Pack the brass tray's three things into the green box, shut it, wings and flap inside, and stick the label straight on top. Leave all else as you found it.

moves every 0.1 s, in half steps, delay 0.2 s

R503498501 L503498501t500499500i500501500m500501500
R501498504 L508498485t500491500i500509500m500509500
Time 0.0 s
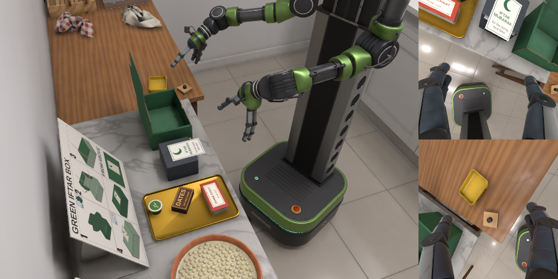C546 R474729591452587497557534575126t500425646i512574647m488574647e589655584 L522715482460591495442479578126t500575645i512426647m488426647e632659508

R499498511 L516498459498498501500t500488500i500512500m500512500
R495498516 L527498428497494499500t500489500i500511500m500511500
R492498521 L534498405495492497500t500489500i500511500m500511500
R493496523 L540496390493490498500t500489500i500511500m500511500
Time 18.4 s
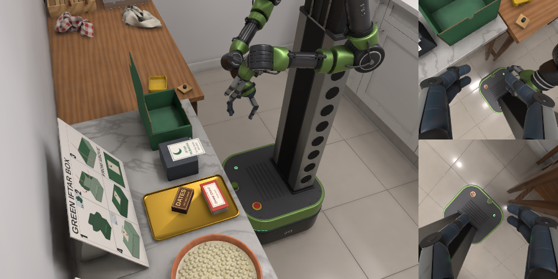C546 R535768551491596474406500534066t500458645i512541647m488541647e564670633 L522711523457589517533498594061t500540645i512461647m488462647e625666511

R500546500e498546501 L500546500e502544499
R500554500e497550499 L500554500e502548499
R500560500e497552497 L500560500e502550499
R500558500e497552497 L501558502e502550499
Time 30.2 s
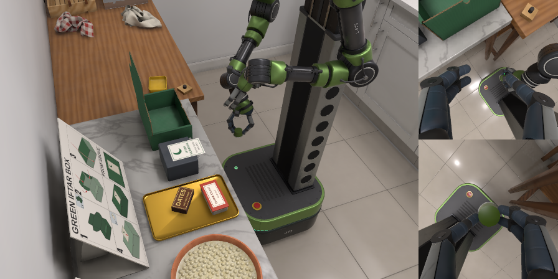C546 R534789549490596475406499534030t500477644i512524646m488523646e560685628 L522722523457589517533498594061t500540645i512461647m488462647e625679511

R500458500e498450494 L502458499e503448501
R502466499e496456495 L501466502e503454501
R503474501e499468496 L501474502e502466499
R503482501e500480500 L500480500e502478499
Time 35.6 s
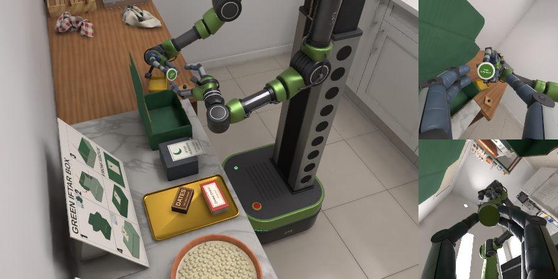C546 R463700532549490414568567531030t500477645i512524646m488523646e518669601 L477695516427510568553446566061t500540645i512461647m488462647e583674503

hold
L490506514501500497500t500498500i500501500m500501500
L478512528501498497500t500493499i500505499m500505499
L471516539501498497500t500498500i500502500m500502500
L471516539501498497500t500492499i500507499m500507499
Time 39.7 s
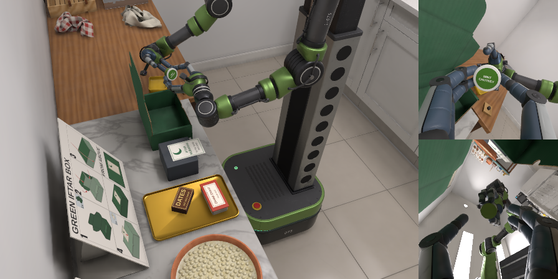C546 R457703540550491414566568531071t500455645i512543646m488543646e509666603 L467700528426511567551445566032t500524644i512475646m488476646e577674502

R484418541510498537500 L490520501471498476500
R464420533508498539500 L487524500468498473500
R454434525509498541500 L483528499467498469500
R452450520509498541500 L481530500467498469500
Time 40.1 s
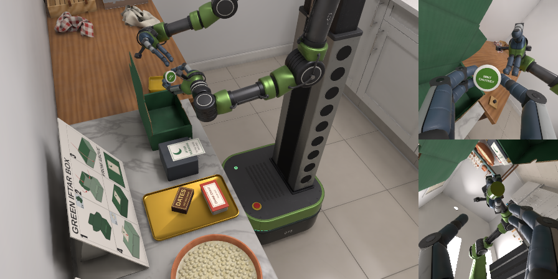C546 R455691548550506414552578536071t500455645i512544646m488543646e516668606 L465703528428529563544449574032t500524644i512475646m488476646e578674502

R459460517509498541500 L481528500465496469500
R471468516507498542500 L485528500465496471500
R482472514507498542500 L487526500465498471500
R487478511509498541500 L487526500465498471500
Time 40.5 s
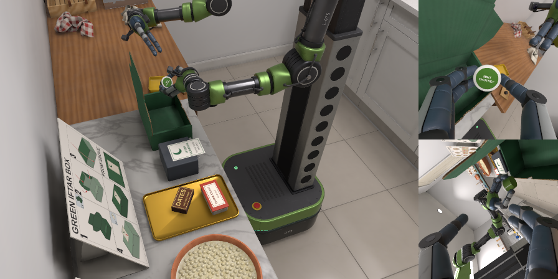C546 R446683552548523415530586541071t500455645i512544646m488543646e510666607 L462710528436555553533458584032t500524644i512475646m488476646e576673502

R488482508508498539500 L485526500465498469500
R489488506508500531500 L484528501465496469500
R491492505505500523500 L482528502467496469500
R497494503 L484528501467498471500
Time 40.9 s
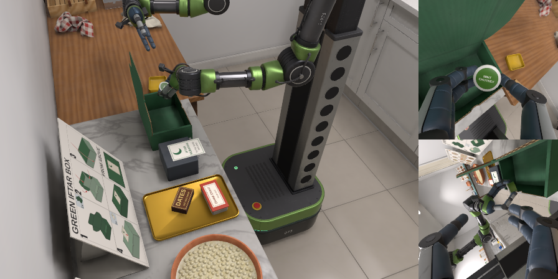C546 R443680554541539417508589545071t500455645i512544646m488543646e508665608 L459715528447576538526471592032t500524644i512475646m488476646e571673502

L486528502467498471500
R502498499501500502500 L486526502465498471500
L486526502467498471500
L488520502474498477500
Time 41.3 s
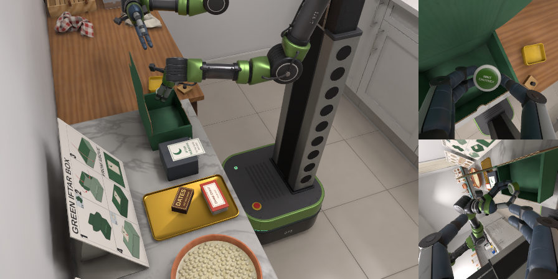C546 R442679555537543418501588547071t500455645i512544646m488543646e508665608 L456721527462590520520486597032t500524644i512475646m488476646e561671503

L492514501480498483500
L498508501
hold
hold
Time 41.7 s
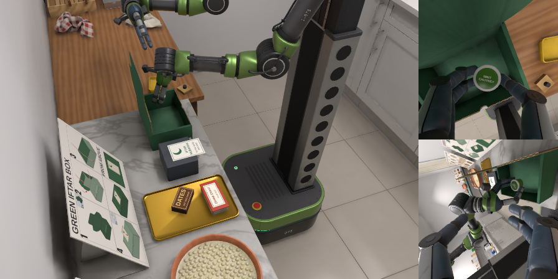C546 R442680555537544418501588547071t500455645i512544646m488543646e508665608 L454725528475597505518499598032t500524644i512475646m488476646e552668505

L502498499500500500500
R504498499
hold
hold
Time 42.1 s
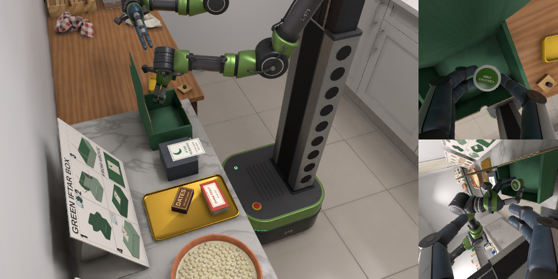C546 R442679555537544418501588547071t500455645i512544646m488543646e508665608 L454726528476597504518500598032t500524644i512475646m488476646e551667505

hold
L503496497
R504496499
hold
R504498499 L504498499
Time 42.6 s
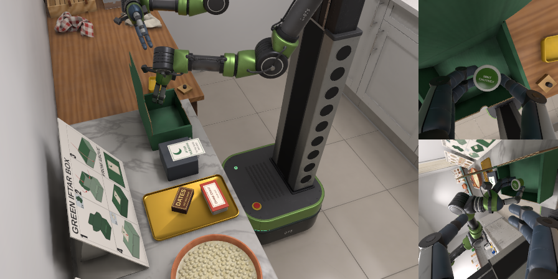C546 R442679555537543418501588547071t500455645i512544646m488543646e508665608 L454726527476597504518500598032t500524644i512475646m488476646e551667505

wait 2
L504522499
L503546497
L503568497
L501576497
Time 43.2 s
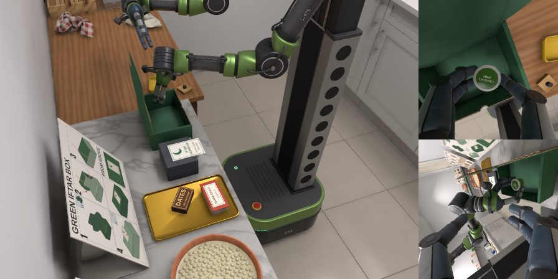C546 R442679555537543418501588547071t500455645i512544646m488543646e508665608 L454726527476597504518500598032t500524644i512475646m488476646e551667505

L504576499
L504568499
L504554499
L502540499
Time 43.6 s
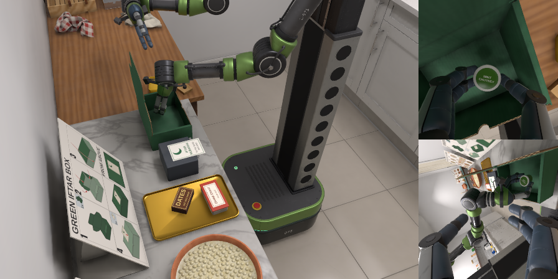C546 R442679554537544418501588547071t500455645i512544646m488543646e508665608 L454740527477597504518500598032t500524644i512475646m488476646e549666505

L504522499
L502508499
L502500499
hold
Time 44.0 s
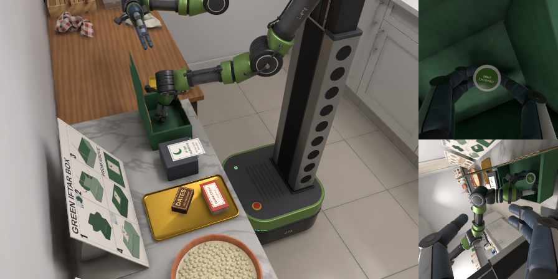C546 R442679555537544418501588547071t500455645i512544646m488543646e508665608 L454748527476597504518500598032t500524644i512475646m488476646e546665505

hold
L502500499t500494499i500507499m500506499
Lt500501500i500501500m500501500
Lt500501500i500499500m500498500
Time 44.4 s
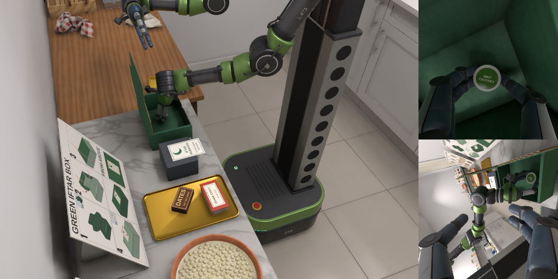C546 R442679555537543418501588547071t500455645i512544646m488543646e508665608 L454748527476597504518500598032t500524644i512475646m488476646e546665505

Lt500502500i500497500m500497500
L502498499t500503500i500496500m500496500
L502496499t500508500i500492500m500491500
L502492499t500508501m500489501
L504484499m500493501
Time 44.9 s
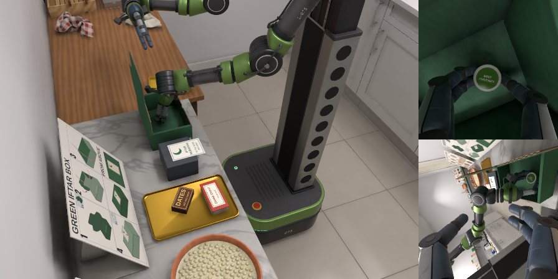C546 R442679555537543418501588547071t500455645i512544646m488543646e508665608 L454748527476597504518500598037t500527645i512472647m488474646e546665505

L504462499
L504442499500498500500
L508432493500490500500t500501500m500501500
L516436484500480500500
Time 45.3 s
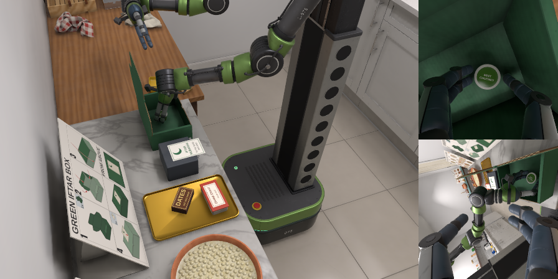C546 R442679554537543418501588547071t500455645i512544646m488543646e508665608 L454746527476597504518500598053t500535646i512465647m488464647e547666505

L526442471500470500500
L535448459500462500500
L539454452500456500500
L542460449500454500500
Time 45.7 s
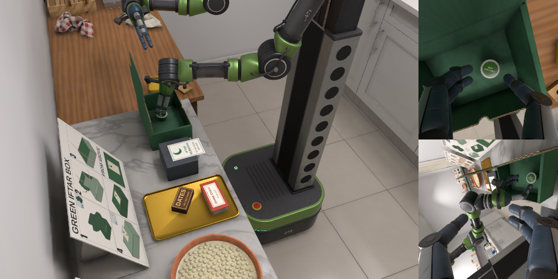C546 R442679555537543418501588547071t500455645i512544646m488543646e508665608 L456734525476597502507500600053t500536646i512465647m488465647e555669505

L540464447500454500500
L537468446500456500500
L535474445500456500500
L533478445500454500500
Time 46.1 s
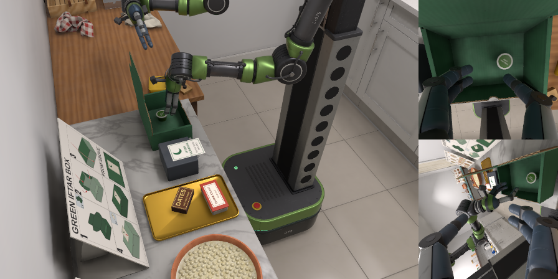C546 R442679554537543418501588547071t500455645i512544646m488543646e508665608 L463727516476597495480500598053t500536646i512465647m488465647e567672504

L533482445500454500500
L532484443498454501500
L530486442498456501500
L529490440498456501500
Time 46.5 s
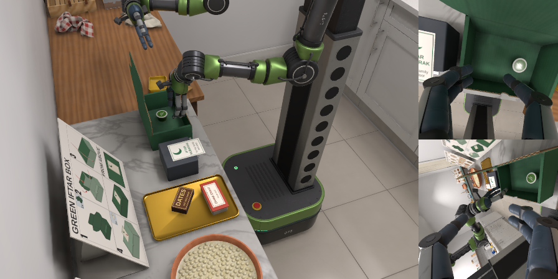C546 R442679554537543418501588547071t500455645i512544646m488543646e508665608 L469722506479597489453499588053t500536646i512465647m488465647e575673503

L528494438500456500500
L528496436500454500500
L527498433498454501500
L530500429498454501500
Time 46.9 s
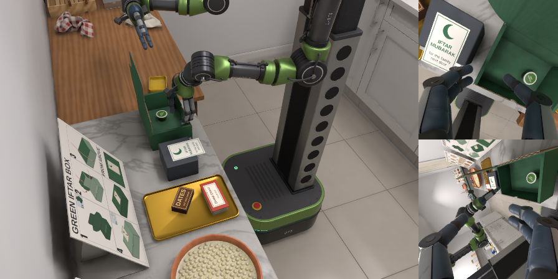C546 R442679554537543418501588547071t500455645i512544646m488543646e508665608 L474721495482597484431500572053t500536646i512465647m488465647e581674504

L530504425498456501500
L534506422500456500500
L538508416500456500500
L540508409498454501500
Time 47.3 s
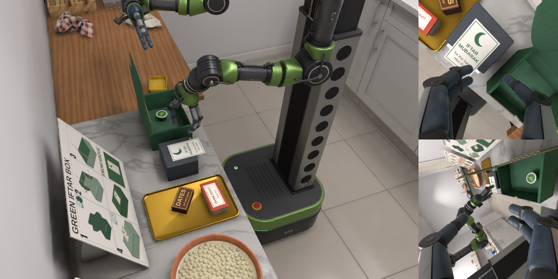C546 R442679554537543418501588547071t500455645i512544646m488543646e508665608 L479721482488597479413500550053t500536646i512465647m488465647e585674504

L543510406497454499500
L546510403497454499500
L550512400499456498500
L551512397500456500500
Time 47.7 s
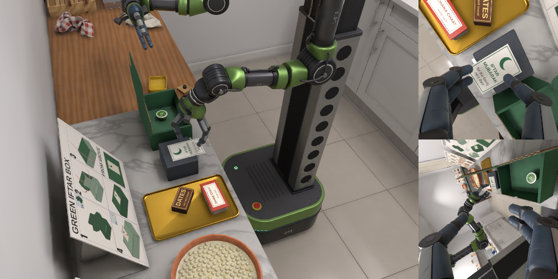C546 R442679554537544418501588547071t500455645i512544646m488543646e508665608 L486722466494597477403500524053t500536646i512465647m488465647e588674505

L552512399498454501500
L551512404498454501500
L548514409497456499500
L543514417497458499500
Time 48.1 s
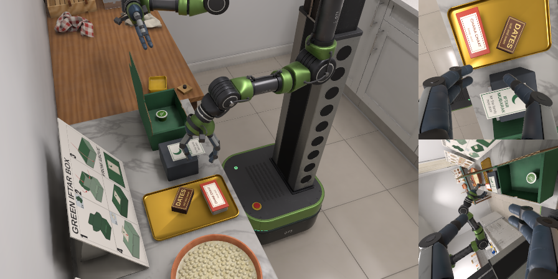C546 R442679554537544418501588547071t500455645i512544646m488543646e508665608 L495725448501597477400500496053t500536646i512465647m488465647e587674505

L534514435497464499500
L523510455498472501500
L514506477500484500500
L507502489500492500500
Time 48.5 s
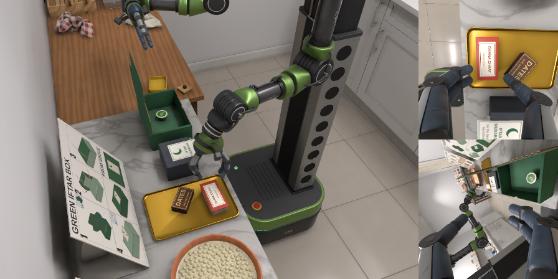C546 R442679554537544418501588547071t500455645i512544646m488543646e508665608 L503727433507597477405500470053t500536646i512465647m488465647e584674504

hold
hold
L501498502
L501502502t500504500i500496500m500496500
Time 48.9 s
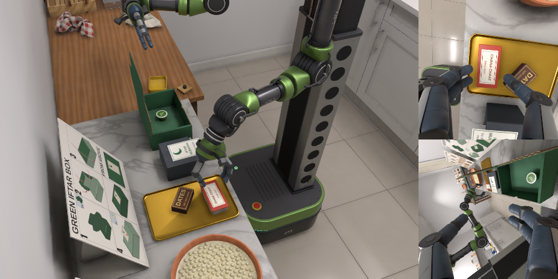C546 R442679554537544418501588547071t500455645i512544646m488543646e508665608 L504728430509597478407500463053t500536646i512465647m488465647e584674503

R502498499 L503516497t500512500i500488500m500488500
L506536492i500489500
L506552487
L506562487498498501500
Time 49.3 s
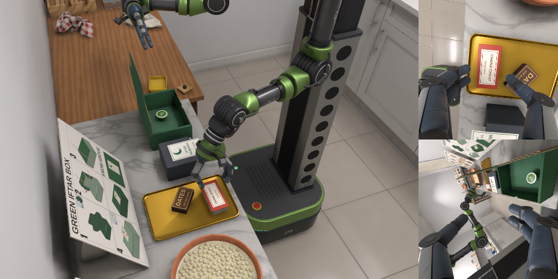C546 R442679554537544418501588547071t500455645i512544646m488543646e508665608 L504730430509597478407500463067t500543646i512458647m488458647e583674503

L506560492
L505554496
L504544499500500500500
L502536499
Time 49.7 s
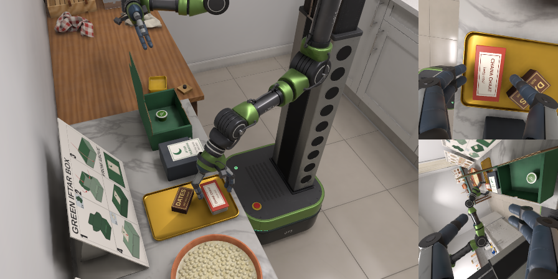C546 R442679554537544418501588547071t500455645i512544646m488543646e508665608 L505741428509597477408500462076t500547646i512454647m488454647e582674502

L502524499
hold
hold
hold
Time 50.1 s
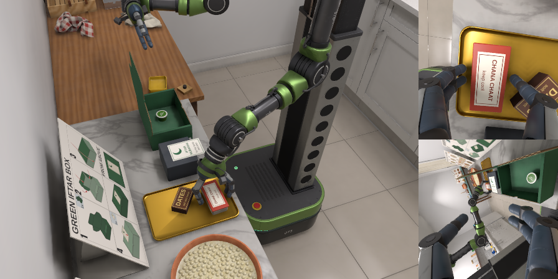C546 R442679554537544418501588547071t500455645i512544646m488543646e508665608 L505747428510597477407500462077t500547646i512454647m488453647e581674501

Lt500496500i500504500m500503500
Lt500488500i500512500m500511500
Lt500488500
Lt500488500i500512500m500512500
Lt500488500i500512500m500512500
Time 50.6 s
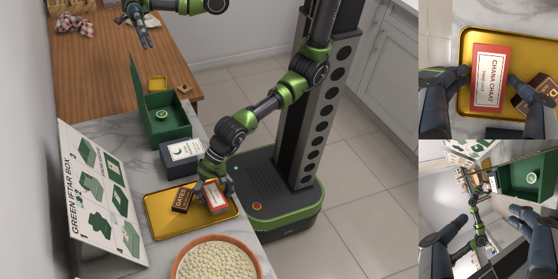C546 R442679554537544418501588547071t500455645i512544646m488543646e508665608 L505747428509597477407500462063t500540646i512461647m488459647e581674501

Lt500499500i500503500m500504500
Lt500495499i500504499m500503499
Lt500489497i500508498m500507498
L502496499t500484495i500511497m500510497
L502474499500502500500t500485496
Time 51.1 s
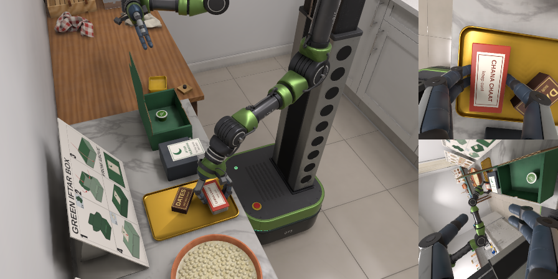C546 R442679554537544418501588547071t500455645i512544646m488543646e508665608 L505747428510597477407500462050t500534646i512467647m488467647e581674501

L501450502500506500500t500484496i500514497m500513497
L495424512500516500500i500515497
L490412526500528500500
L481412544500536500500
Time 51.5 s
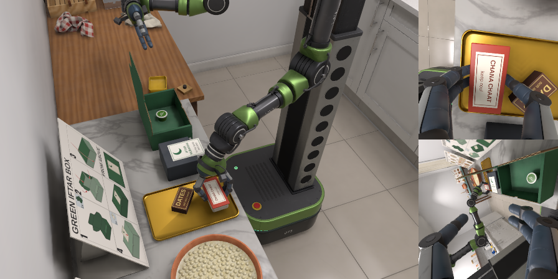C546 R442679554537544418501588547071t500455645i512544646m488543646e508665608 L505742428509597477407500464048t500532645i512466647m488466647e582674501

L474422557500542500500
L468436569500544500500
L466450578502544499500
L463464586503544501500
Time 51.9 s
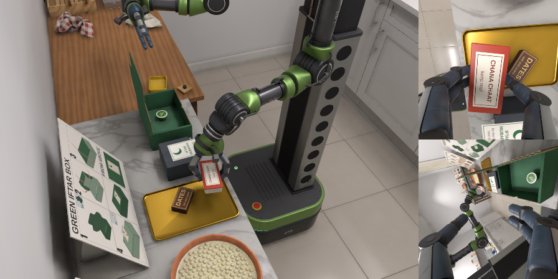C546 R442679554537544418501588547071t500455645i512544646m488543646e508665608 L501727435504597475401500486048t500532645i512467647m488466647e585674504

L460474591503544501500
L457482596500544500500
L455488601500544500500
L450494605502544499500
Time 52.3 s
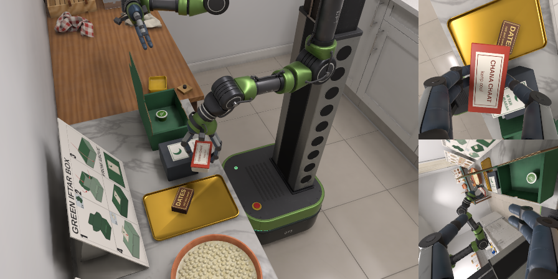C546 R442679554537544418501588547071t500455645i512544646m488543646e508665608 L494721451497597475401500513048t500532645i512467647m488466647e587674505

L448498605503544501500
L445500608503544501500
L443500609503544501500
L440498608502544499500
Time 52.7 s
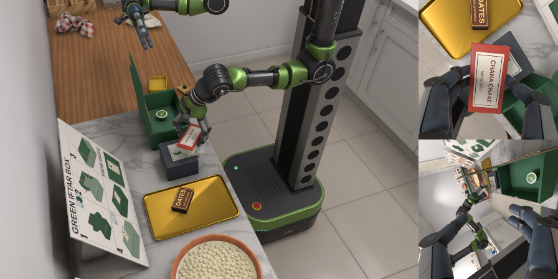C546 R442679554537544418501588547071t500455645i512544646m488543646e508665608 L484720469491597477408501540048t500532645i512467647m488466647e587674505

L439498604502544499500
L438500600500544500500
L436502594501544502500
L439508585503544501500
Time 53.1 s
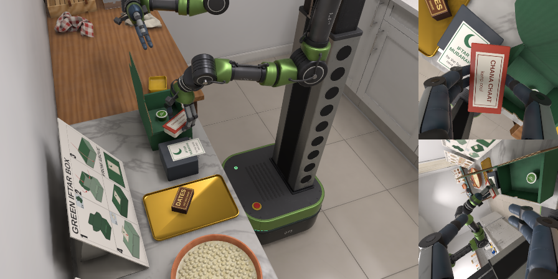C546 R442679554537544418501588547071t500455645i512544646m488543646e508665608 L473720488485597481422501563048t500532645i512467647m488466647e581674503

L444512573503542501500
L455516557502536499500
L467518540503528501500
L481512521503518501500
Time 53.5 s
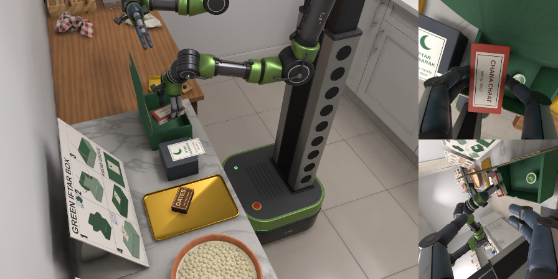C546 R442679554537544418501588547071t500455645i512544646m488543646e508665608 L462722503481597485442501581048t500532645i512467647m488466647e570673503

hold
L501498502500502500500
hold
hold
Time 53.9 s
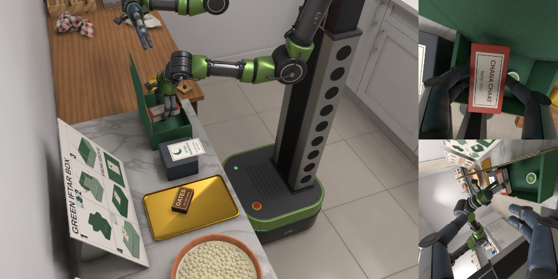C546 R442679554537544418501588547071t500455645i512544646m488543646e508665608 L458725507479597488451500587048t500532645i512467647m488466647e565672503

L503522501
L503546501
L504568501
L504576501
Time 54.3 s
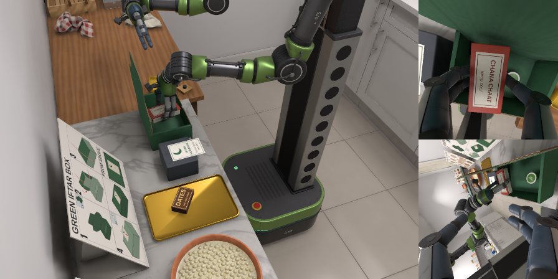C546 R442679554537543418501588547071t500455645i512544646m488543646e508665608 L458727508479597488450500587048t500532645i512467647m488466647e565672503

L504574501
L504568501
L502554499
L502540499
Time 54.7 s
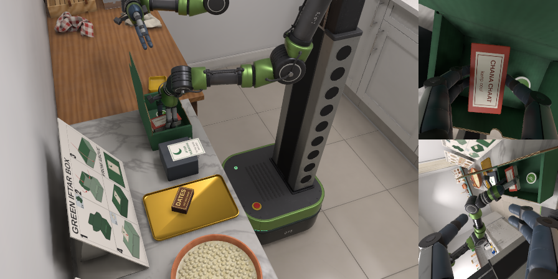C546 R442679554537544418501588547071t500455645i512544646m488543646e508665608 L458740508480597488450501587048t500532645i512467647m488466647e564671503

L502522499
hold
hold
hold
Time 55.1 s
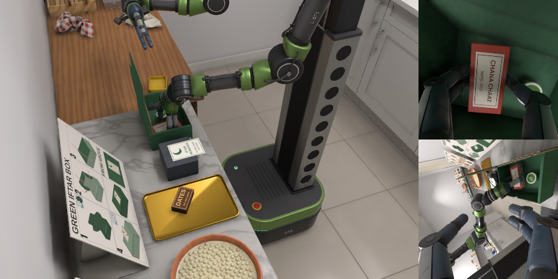C546 R442679554537544418501588547071t500455645i512544646m488543646e508665608 L458747508479597488450501587048t500532645i512467647m488466647e562671503

L502498499t500489498i500511498m500510498
L502500499t500496500i500504500m500503500
Lt500501500i500499500m500499500
L502496499t500502500i500498500m500498500
Lt500503500i500497500m500497500
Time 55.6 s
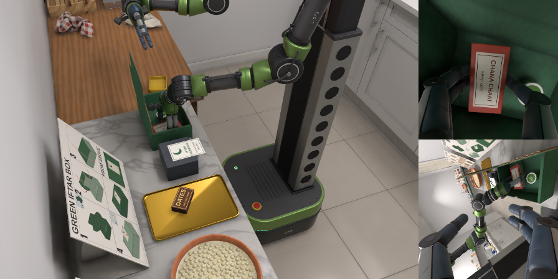C546 R442679554537543418501588547071t500455645i512544646m488543646e508665608 L458748508479597488450500587050t500533645i512466647m488466647e562671503

L502494499t500504500i500496500m500496500
L502494499t500507500i500494500m500494500
L504486499
L504466499
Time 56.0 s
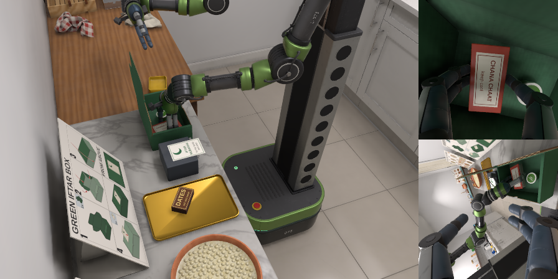C546 R442679554537543418501588547071t500455645i512544646m488543646e508665608 L458747508479597488450500587057t500537645i512463647m488462647e562671503

L504444501t500502500
L509430503500496500500
L518428505498490501500
L530432496498482501500
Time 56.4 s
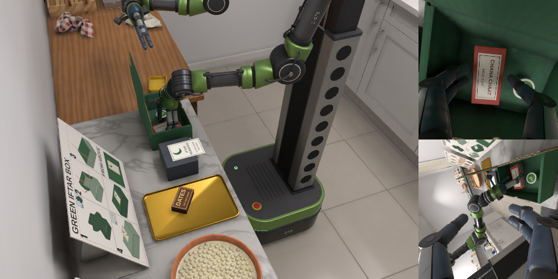C546 R442679554537543418501588547071t500455645i512544646m488543646e508665608 L458740508479597488450500587066t500542645i512459647m488459647e564671503

L540434481499478503500
L543444457499474503500
L537452433497472503500
L530464410496472501500
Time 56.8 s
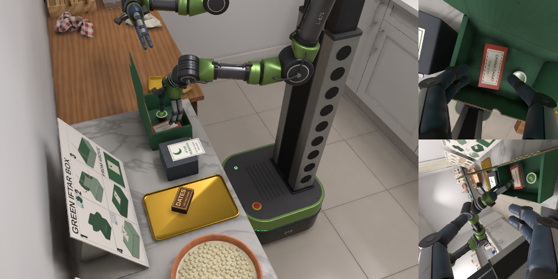C546 R442679554537543418501588547071t500455645i512544646m488543646e508665608 L464728506480597485441500581066t500542645i512459647m488459647e571673504

L527472395496470501500
L526480384496470501500
L525486381495470504500
L525494381495472504500
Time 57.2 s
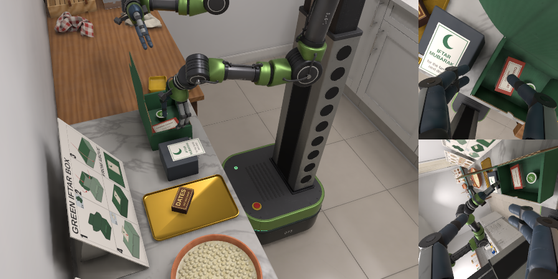C546 R442679554537543418501588547071t500455645i512544646m488543646e508665608 L469722490482596480428501569066t500542645i512459647m488459647e577674503

L525500381494472502500
L526506380496472501500
L525508381496472501500
L526512380495472504500
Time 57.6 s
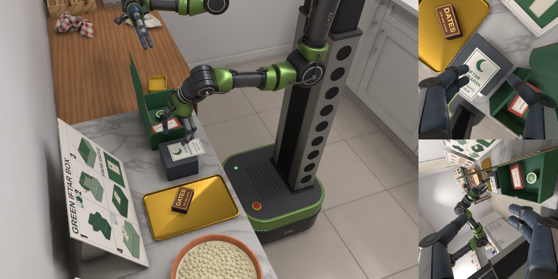C546 R442679554537544418501588547071t500455645i512544646m488543646e508665608 L473721468484595475417501555066t500542645i512459647m488459647e578674502

L525518383494472502500
L526522384494472502500
L523524388496472501500
L517524402497476503500
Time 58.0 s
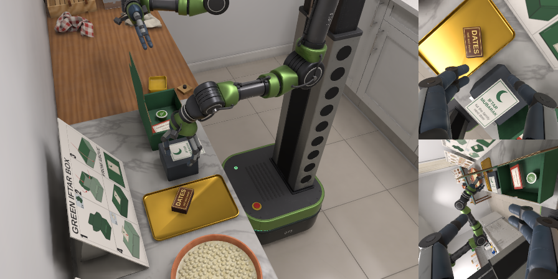C546 R442679554537544418501588547071t500455645i512544646m488543646e508665608 L478724447488595470408501540066t500542645i512459647m488459647e577673500

L513520424496482501500
L507512456
L505504482498496501500
hold
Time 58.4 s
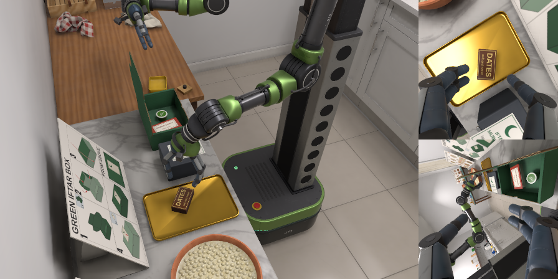C546 R442679554537544418501588547071t500455645i512544646m488543646e508665608 L480728430491594467404500527066t500542645i512459647m488459647e573673495

hold
hold
hold
hold
L501500502
